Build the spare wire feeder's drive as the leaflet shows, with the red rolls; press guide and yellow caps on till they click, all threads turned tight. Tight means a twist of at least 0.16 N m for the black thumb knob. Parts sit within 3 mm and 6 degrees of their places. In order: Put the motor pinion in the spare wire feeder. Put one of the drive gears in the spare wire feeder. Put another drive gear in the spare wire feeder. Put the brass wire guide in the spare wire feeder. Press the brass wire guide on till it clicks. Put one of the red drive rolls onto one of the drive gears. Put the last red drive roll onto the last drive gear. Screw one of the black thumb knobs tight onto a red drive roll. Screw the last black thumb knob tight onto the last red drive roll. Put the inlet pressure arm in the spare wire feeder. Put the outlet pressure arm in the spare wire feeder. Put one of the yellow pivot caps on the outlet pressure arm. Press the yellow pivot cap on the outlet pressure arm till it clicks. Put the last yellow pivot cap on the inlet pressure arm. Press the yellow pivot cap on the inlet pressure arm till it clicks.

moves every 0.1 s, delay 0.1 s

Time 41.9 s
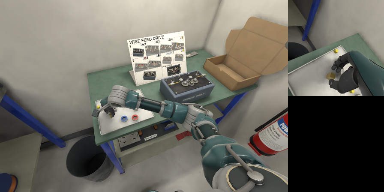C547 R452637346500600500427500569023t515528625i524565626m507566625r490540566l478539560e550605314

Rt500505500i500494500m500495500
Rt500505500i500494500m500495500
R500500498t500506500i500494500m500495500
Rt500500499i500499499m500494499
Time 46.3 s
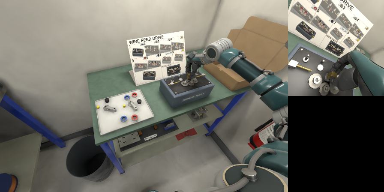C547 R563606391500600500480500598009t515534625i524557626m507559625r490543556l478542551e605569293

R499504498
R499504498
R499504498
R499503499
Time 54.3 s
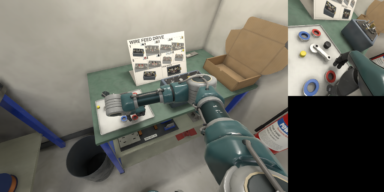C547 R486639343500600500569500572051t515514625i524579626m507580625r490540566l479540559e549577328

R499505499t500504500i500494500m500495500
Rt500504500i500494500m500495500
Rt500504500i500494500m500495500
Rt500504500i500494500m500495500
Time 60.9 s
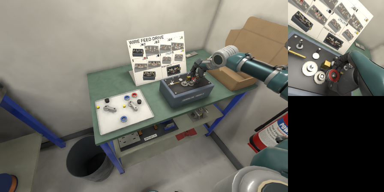C547 R573613390500600500481500598030t515522625i524567626m507567625r490543556l478542551e608556289

R500503498
R500503499
R499499499
hold
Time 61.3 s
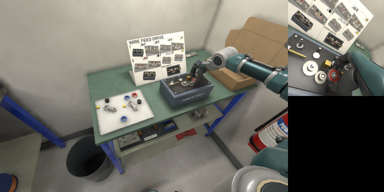C547 R573614390500600500481500598030t515522625i524567626m507567625r490543556l478542551e608556289

hold
R500499498
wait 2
R499499498500499500500t500511498i499494499m500496499
Rt500504500i500498500m500499500
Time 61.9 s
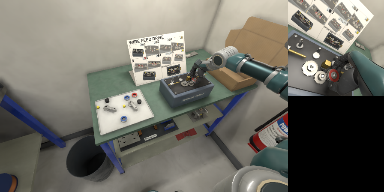C547 R573613390500600500481500598030t515522625i524567626m507567625r490543556l478542551e608556289

Rt500499500i500501500m500501500
R499497498t500499500
R497489498t500498500i500502500m500502500
R492480498500501500500t500498500i500502500m500502500
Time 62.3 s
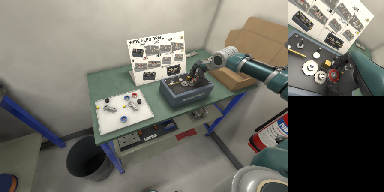C547 R573613389500600500480500598034t515520625i524569626m507569625r490543556l478542551e608556289

R475478498500505500500t500495500i500506500m500506500r500499501l500499501
R457482497500509500500t500491499i500512499m500511499r500497503l500499504
R445490497500511500500t500491500i500512499m500511500r500498506l500499503
R441495496500512499500t500495500m500508500r500499504l501499505
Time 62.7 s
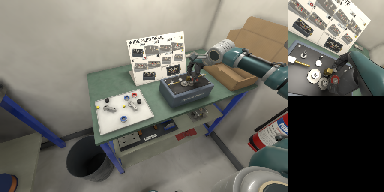C547 R564606389500600500487500599045t515515625i524575626m507575625r490541557l478541552e607555292

R440499496500512499500i500503500r500500503l501499504
R440501496500512500500r500500502l501499504e474499533
R441505496500512500500r500500502
R442509496500512500500r500500502
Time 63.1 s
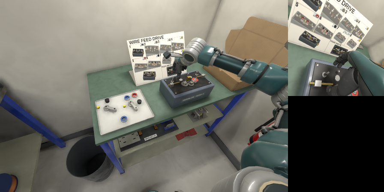C547 R540605388500600499503501600058t515510625i524583626m507583625r490540562l479539558e598556303

R443516495500512500500r500500502l500500501
R445521496500512500500r500500502
R446525496500512499500r500500502e456509529
R447527496500512499500e452511527
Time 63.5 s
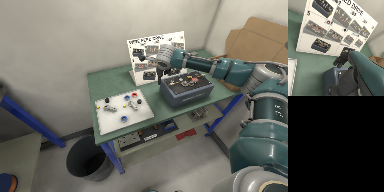C547 R518611387500600500520501598058t515510625i524583626m507583625r490540565l479539559e583558317

R448528496501512500500e449513524
R449529496501512500500
R451531496501511500500
R455532496500511500500
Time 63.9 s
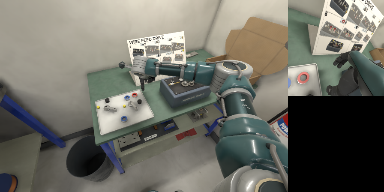C547 R497623386500600500536500593058t515510625i524583626m507583625r490540566l479539559e563563327

R468531496500509500500
R481526498501506500500
R493516498
R498506498
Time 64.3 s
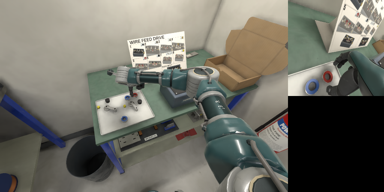C547 R484635385500600500548500588058t515510625i524583626m507583625r490540566l479539559e547571329

R500500499500500500500
hold
hold
R499506499t500504500i500495500m500495500e498500500
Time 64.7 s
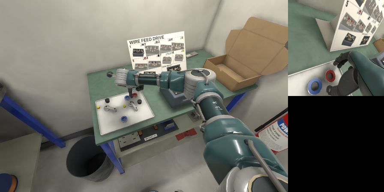C547 R483637385500600500548500588058t515510625i524583626m507583625r490540566l479539559e546572330

R500512499
R500513499t500504500i500495500m500495500
R500508498t500504500i500495500m500495500
R499503498t500504500i500494500m500495500
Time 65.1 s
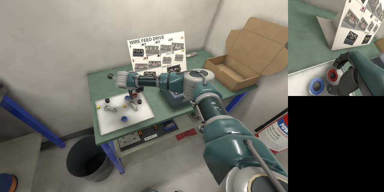C547 R483641385500600500548500588050t515514625i524578626m507578625r490540566l479539559e545573329

Rt500504500i500494500m500495500
R499500499t500505500i500494500m500495500
Rt500505500i500494500m500495500
Rt500505500i500494500m500495500
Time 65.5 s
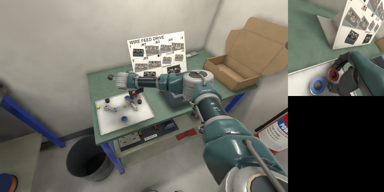C547 R483642385500600500548500588038t515519625i524571626m507572625r490540566l479539559e545574329

Rt500505500i500493500m500495500
Rt500501499i500499499m500495500
Rt501507498i499496498m500498499
Rt502517496i498492497m499495497r500500498l500500498
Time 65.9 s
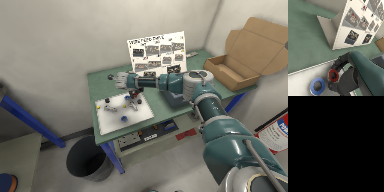C547 R483642385500600500548500588032t515520625i524568626m507567626r490540566l479539559e545574329

Rt502525493i498488497m499492496r500500497
Rt502525493i498487497m499491496r500500497l501500497
Rr500500497
Rt502523494m500490497r500500497l501501498
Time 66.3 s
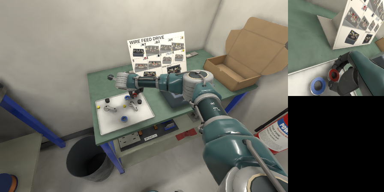C547 R483642385500600500548500588029t515523624i524567625m506567625r490540563l479539557e545574329

Rr500500497l500500498
Rr500500497l500500498
R501500499
Rr500501497l500501498
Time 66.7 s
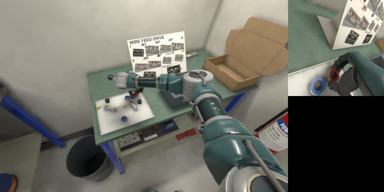C547 R483642385500600500548500588029t515523624i524567626m506567625r490540560l479540555e545574329

hold
hold
R504488499500498500500t501522495i499488497m500491497r499501499l500501498
R509475498500496500500t501520495i499489497m500492497
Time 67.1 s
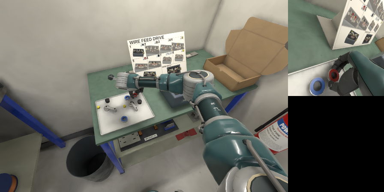C547 R483642385500600500548500588029t515523624i524567626m506567625r490541557l479540553e545574329

R521461499500491500500t501518496i499490497m500493497r500501499
R531457498500486500500t501517496r500502499e545475494
R540456498500483500500t501516497i498491498m500494498e555472488
R542457497500481500500t501516497i498492498
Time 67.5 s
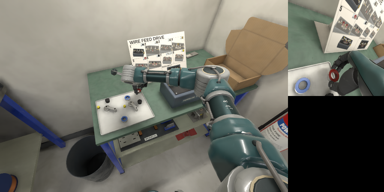C547 R491630385500600500538500593030t514523624i525567625m506567625r490542556l478541551e558567328

R542459497499481500500t501515497
R543460498499482500500
R545463498500482500500m500495498
R548466498500481500500
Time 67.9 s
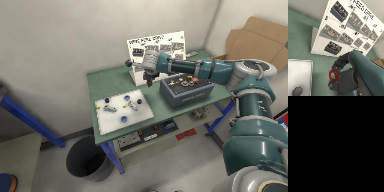C547 R508613385500600500513500599030t514522625i524567626m506567625r490543556l478541551e579558320

R552474497500481501500t501514497
R555482497500482501500i499492498
R557490497500482500500
R558496498500482500500
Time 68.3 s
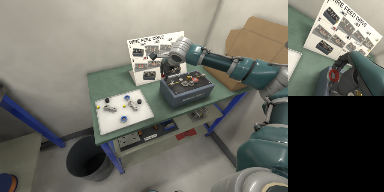C547 R529602384500600500487500599030t514522625i524567626m506567625r490543556l478541551e596555306

R557500498500482500500
R553504497500483500500
R537510497500487500500
R520516498500492500500
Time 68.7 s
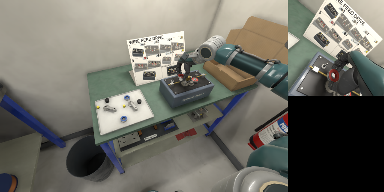C547 R551602384500600500463500593030t514522625i524567626m506567625r490543556l478541551e607555292

R506513499500496500500
hold
R500500498
R500499497500500499500
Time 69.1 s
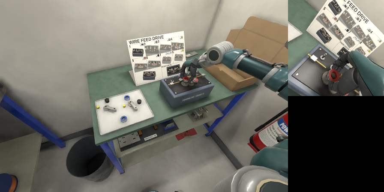C547 R557607384499600500456500590030t514522625i524567626m506567625r490543556l478541551e608556290

hold
R499499499
hold
hold
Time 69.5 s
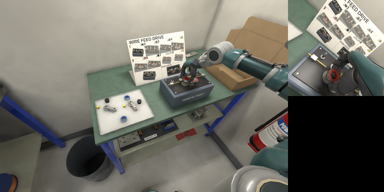C547 R557607383500600500456500590030t514522625i524567626m506567625r490543556l478541551e608556290

R498499499
hold
hold
hold
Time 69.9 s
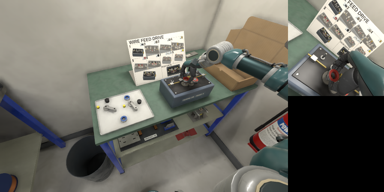C547 R557607384500600500456500590030t514522625i524567626m506567625r490543556l478541551e608556290

R499499498
R499501498t502514497
R499503498
R499504499
R499504499
R499504499
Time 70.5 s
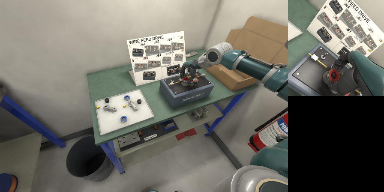C547 R557608384500600500456500590030t514522625i524567626m506567625r490543556l478541551e608556290

R499504498
R499503498
R499502498
hold
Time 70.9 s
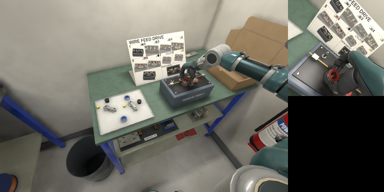C547 R557610384500600500456500590030t514522625i524567626m506567625r490543556l478541551e608556290

R499501498
R499502498
R499504498
R499499499
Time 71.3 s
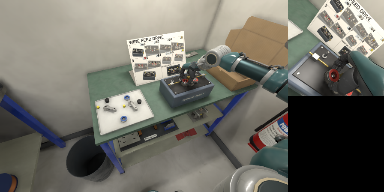C547 R557611384500600500456500590030t514522625i524567626m506567625r490543556l478541551e608556290

R500498499
hold
hold
hold
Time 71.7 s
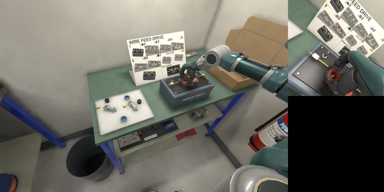C547 R557611384500600500456500590030t515522625i524567626m506567625r490543556l478541551e608556290

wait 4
R500499499
hold
R500500498
R498500497
